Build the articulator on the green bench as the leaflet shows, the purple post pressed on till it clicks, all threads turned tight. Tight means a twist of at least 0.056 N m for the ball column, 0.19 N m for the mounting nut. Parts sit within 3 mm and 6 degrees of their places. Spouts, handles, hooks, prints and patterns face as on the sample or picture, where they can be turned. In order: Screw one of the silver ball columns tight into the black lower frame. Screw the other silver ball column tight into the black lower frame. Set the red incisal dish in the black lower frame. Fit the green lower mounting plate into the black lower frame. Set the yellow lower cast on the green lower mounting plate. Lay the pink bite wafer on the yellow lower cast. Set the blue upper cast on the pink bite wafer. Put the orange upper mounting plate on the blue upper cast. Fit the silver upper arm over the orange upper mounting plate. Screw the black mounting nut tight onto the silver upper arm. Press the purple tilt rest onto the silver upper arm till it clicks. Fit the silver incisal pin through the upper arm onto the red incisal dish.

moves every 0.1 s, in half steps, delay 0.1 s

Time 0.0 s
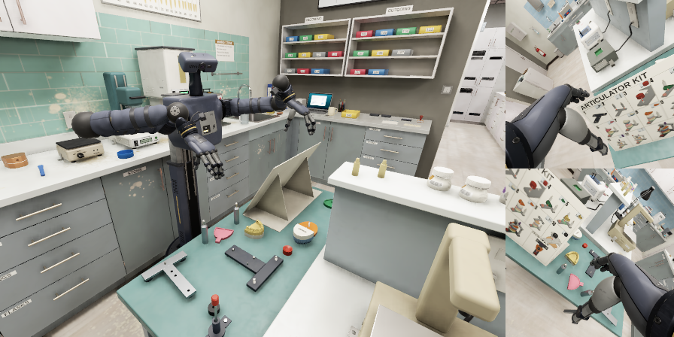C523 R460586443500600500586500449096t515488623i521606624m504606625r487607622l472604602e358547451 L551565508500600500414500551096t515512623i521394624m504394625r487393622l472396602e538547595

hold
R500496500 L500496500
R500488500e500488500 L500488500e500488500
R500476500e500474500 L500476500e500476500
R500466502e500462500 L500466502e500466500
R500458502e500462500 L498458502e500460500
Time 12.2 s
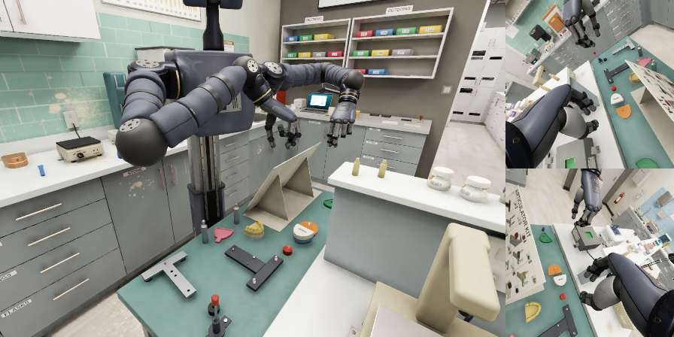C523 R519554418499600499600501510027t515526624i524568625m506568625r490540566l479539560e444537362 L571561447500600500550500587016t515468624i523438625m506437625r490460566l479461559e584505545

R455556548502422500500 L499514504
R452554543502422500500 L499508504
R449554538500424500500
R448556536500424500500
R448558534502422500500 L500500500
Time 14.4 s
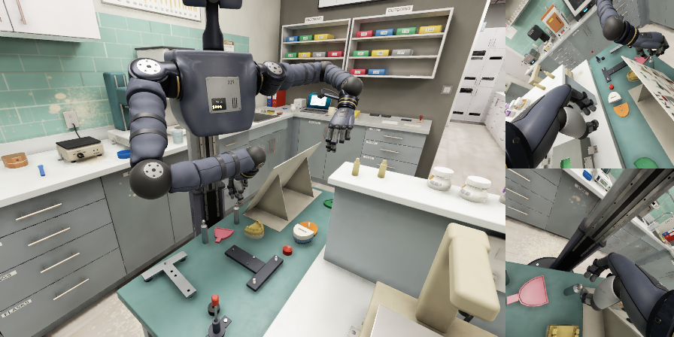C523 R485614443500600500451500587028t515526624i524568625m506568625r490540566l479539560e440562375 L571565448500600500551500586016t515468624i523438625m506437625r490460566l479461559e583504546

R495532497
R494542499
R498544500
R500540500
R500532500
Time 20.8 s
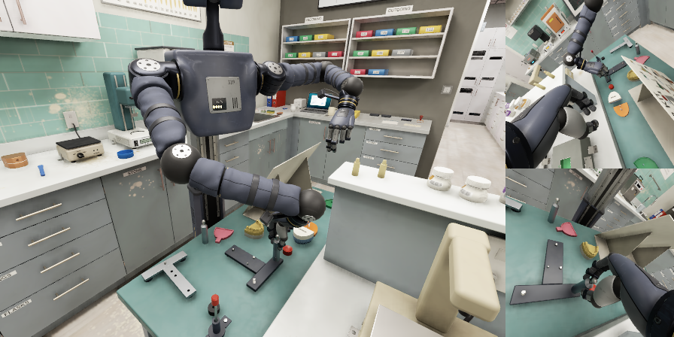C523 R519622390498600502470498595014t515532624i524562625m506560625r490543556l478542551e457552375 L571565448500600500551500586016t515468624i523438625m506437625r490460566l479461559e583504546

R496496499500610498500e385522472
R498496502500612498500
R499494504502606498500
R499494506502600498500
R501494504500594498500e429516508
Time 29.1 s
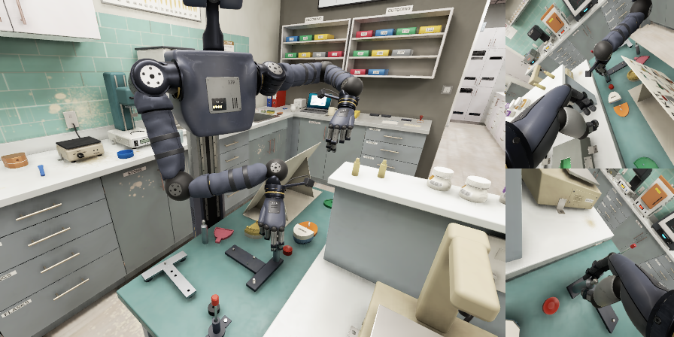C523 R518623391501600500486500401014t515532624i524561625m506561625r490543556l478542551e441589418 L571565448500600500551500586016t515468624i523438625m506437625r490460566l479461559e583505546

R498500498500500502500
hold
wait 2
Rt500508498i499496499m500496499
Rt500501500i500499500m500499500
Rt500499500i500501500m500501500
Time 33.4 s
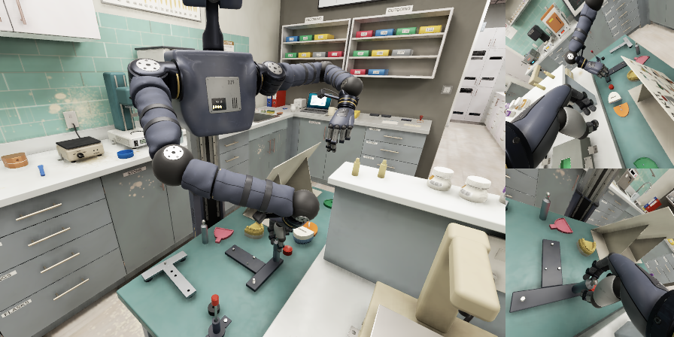C523 R518623390500600500480500598017t515530625i524562625m506561626r490540566l478539559e453552373 L571565448500600500551500586016t515468624i523438625m506437625r490460566l479461559e583504546

R500498500500602500500t502516495i499494498m500494497e401516477
R500496502500606498500r500500497l501500498
R499496504500606498500t501514496r500500497l501501498
R503494507500602498500l500500498e417522507
R503494505500598498500r500500497l500500498e429540526
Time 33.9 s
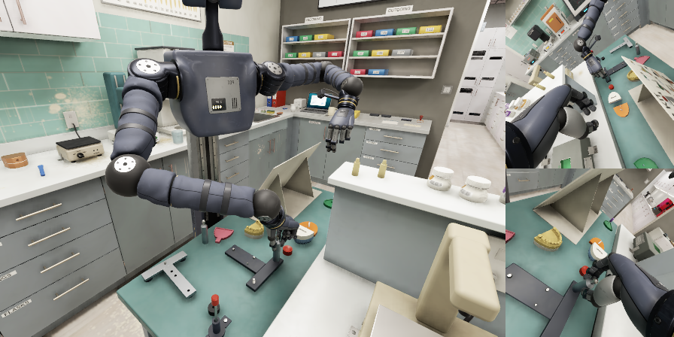C523 R518623390499600499565501576014t516533624i523562625m506561625r490540562l479540556e429556369 L571565448500600500551500586016t515468624i523438625m506437625r490460566l479461559e583505546

R504494499500596498500
R503494495500596498500r500501497l500501498
R501496494498598498500e471562559
R499498496498602500500
R496498499500606500500r500501498l500501498
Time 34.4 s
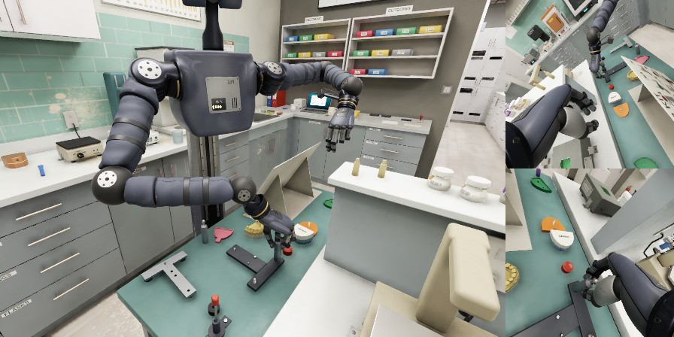C523 R518622390499600500600501496014t516533624i523563625m506561625r490541558l478541553e415569379 L571565448500600500551500586016t515468624i523438625m506437625r490460566l479461559e583504546

R496500501500608500500
R497502505498606500500
R497502505498606502500t500513496i499493498m499493497r500502499e567548590
R497502505500606502500
R499500504500602502500
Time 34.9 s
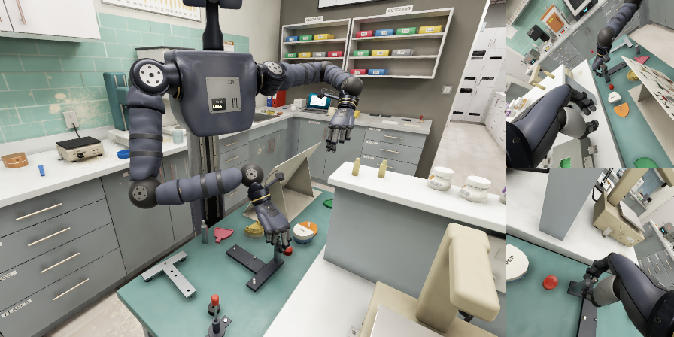C523 R518623390501600501552500415014t516533624i524563625m506562625r490542556l478542551e424586403 L571565448500600500551500586016t515468624i523438625m506437625r490460566l479461559e583505546

R499500504500586502500e579508563
R500500502500564502500
R500500498500534502500
R498500498500512502500
R498500498
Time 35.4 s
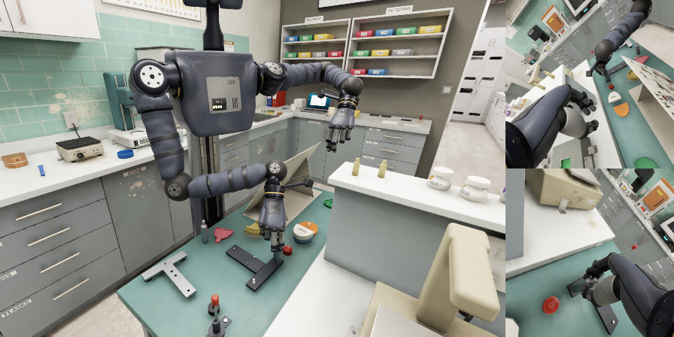C523 R518623390500600500487500401014t516533624i524563625m505561625r490543556l478542551e441589418 L571565448500600500551500586016t515468624i523438625m506437625r490460566l479461559e583505546

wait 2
Rt500509497i499495498m500496498
Rt500503500i500499500m500499500
Rt500499500i500501500m500501500
Rt500498500i500503500m500502500
Rt500497500i500504500m500504500
Rt500497500i500504500m500505500
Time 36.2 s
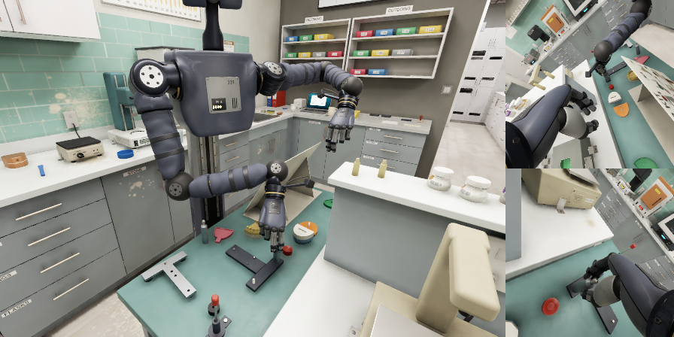C523 R518623390500600500486500401018t516531625i524564625m505562625r490543556l478542551e442588418 L571565448500600500551500586016t515468624i523438625m506437625r490460566l479461559e583505546

Ri500501500m500503500
Rt500497500m500502500r500499502l500499501
Ri500500501r500498506l501498505
Ri500501500m501501500r500499505l500499504
Rr500499503l501499506
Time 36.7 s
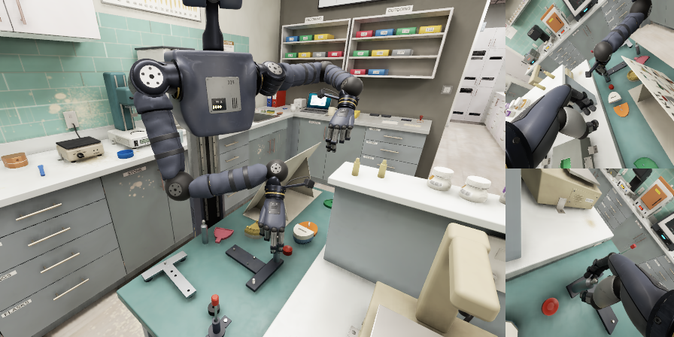C523 R518623390500600500486500401025t515527625i524567625m506567625r490542558l478540552e442588418 L571565448500600500551500586016t515468624i523438625m506437625r490460566l479461559e583505546

Rr500498504
R500500500500494500500l501499504
R500498500500470500500r500499503l500500502
R498498498500442500500l500500501
R496498499500414500500r500501501e424492435
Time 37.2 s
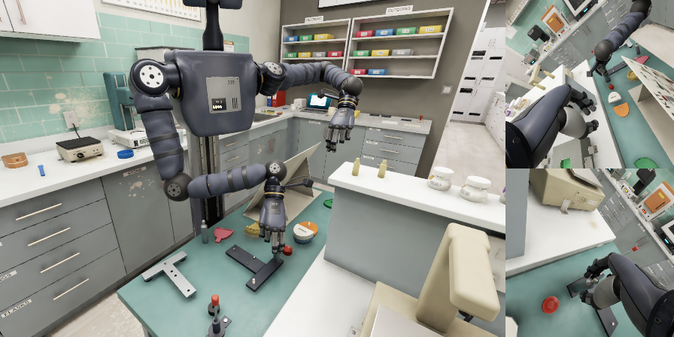C523 R518623390500600500495500400027t515526625i524568625m506568625r490539564l479539559e439589416 L571565448500600500551500586016t515468624i523438625m506437625r490460566l479461559e583505546

R496498501502396498500r500501501
R496498499502390498500
R498498498500388498500e429448401
R501498496500388500500
R501498494502390500500
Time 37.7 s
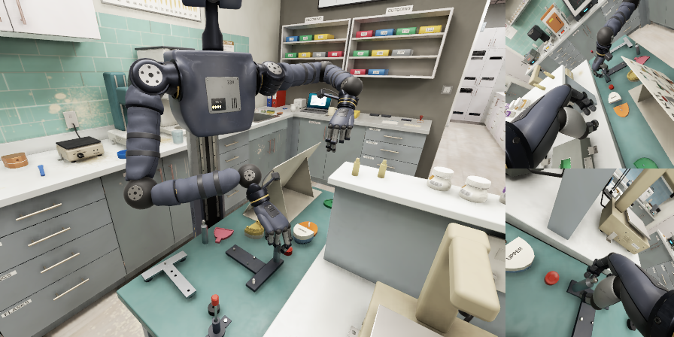C523 R518623390500600500577500436027t515526625i524568625m507568625r490540566l479539559e419582395 L570565448500600500551500586016t515468624i523438625m506437625r490460566l479461559e583504546

R504498493502396498500
R506496493502402498500
R505496497502408498500
R506496501502410498500
R505498505502410500500
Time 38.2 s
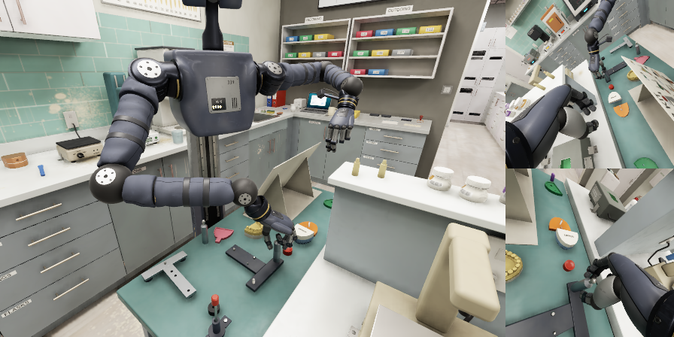C523 R518622389499600499597501525027t515526625i524568625m507568625r490540566l479539559e418563373 L571565448500600500551500586016t515468624i523438625m506437625r490460566l479461559e583504546

R503498507502406500500
R499498506502404500500
R497500504500398500500
R498502502500394498500t500504499i500498500m500497500e598480508
R498502500502404500500t500506499i500496500m500496500
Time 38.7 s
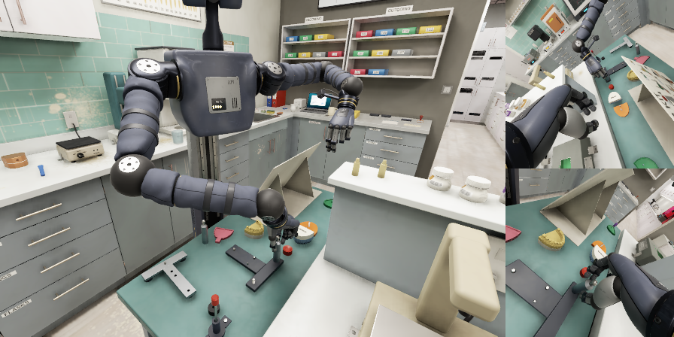C523 R518622390499600499542501591027t515526625i524568625m507568625r490540566l479539559e435556370 L571565448500600500551500586016t515468624i523438625m506437625r490460566l479461559e583504546

R499502496500424500500t500505500m500496500
R500502498500456500500t499499500i500496500m500496500
Ri500496500m500496500
R498502500498522500500i500496500m500496500
R498500498498554500500t500503500i500501500m500499500
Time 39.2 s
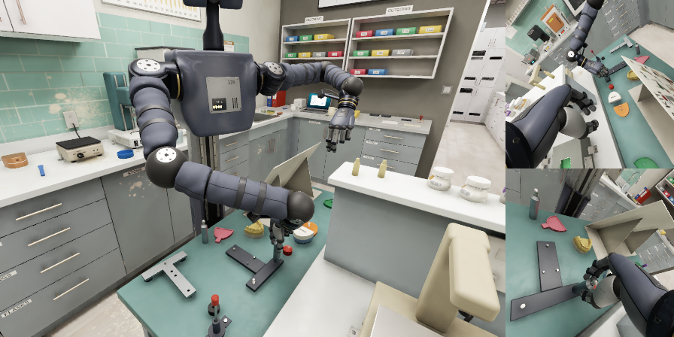C523 R518623390500600501487499599019t515528624i524562625m507562625r490540566l479539559e451553373 L571565448500600500551500586016t515468624i523438625m506437625r490460566l479461559e583505546

R496498497500582500500t501508499i500499500m500499499r500500499l500500499e420514481
R498498498500600500500t501512497i499497499m499496498r500500497l501500497
R500498502500606500500t501512496i499495498m499494497
R499496504500602500500i499494498m500493497r500500497l501500497
R501494504500596498500t501512497i499493498m500492497r500500497e425530515
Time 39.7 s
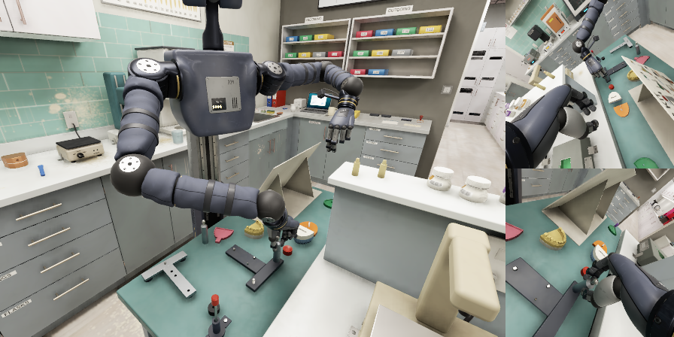C523 R518623390499600499558501582015t515532624i523562625m506562625r491540563l479539557e431557369 L571565448500600500551500586016t515468624i523438625m506437625r490460566l479461559e583504546

R504494501500592498500l500500498e437542530
R502496498500592498500r499500497l500500498
R501496494498594498500l500500498
R500496492498596498500r500501497l500501498
R499498496498602500500
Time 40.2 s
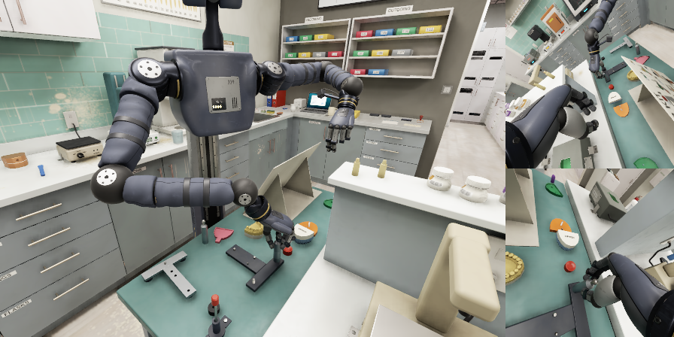C523 R518622389499600500600501509014t515532624i524561625m506561625r490540559l479539554e416567377 L571565448500600500551500586016t515468624i523438625m506437625r490460566l479461559e583504546

R496500501500610500500
R497500505500614500500r499501499l500501499
R496500507498614502500
R498502508498612502500
R498502508500610502500t500512496r500501499l500501499e588530590
